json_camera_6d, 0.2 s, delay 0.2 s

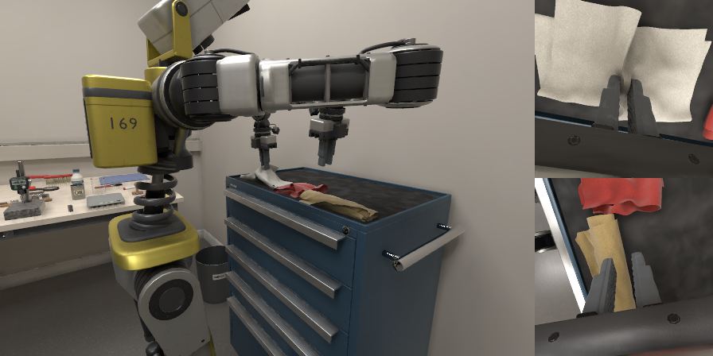R 168 -50 736, -4 92 38, 80 -20 56, 18. L -8 -48 1012, 8 96 25, 59 16 -79, 10. Base. Camera 614, 0 -98 -20
{"right": {"position": [0.168, -0.050, 0.736], "rotation": [-0.599, -0.328, 0.731, 0.800, -0.204, 0.564], "gripper": 0.018}, "left": {"position": [-0.008, -0.048, 1.012], "rotation": [0.800, -0.213, 0.561, 0.595, 0.159, -0.788], "gripper": 0.010}, "base": [0.000, 0.000, 0.000]}

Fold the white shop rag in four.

{"right": {"position": [0.168, -0.050, 0.736], "rotation": [-0.599, -0.328, 0.731, 0.800, -0.204, 0.564], "gripper": 0.018}, "left": {"position": [-0.004, -0.081, 1.001], "rotation": [0.800, -0.204, 0.563, 0.595, 0.158, -0.788], "gripper": 0.007}, "base": [0.000, 0.000, 0.000]}
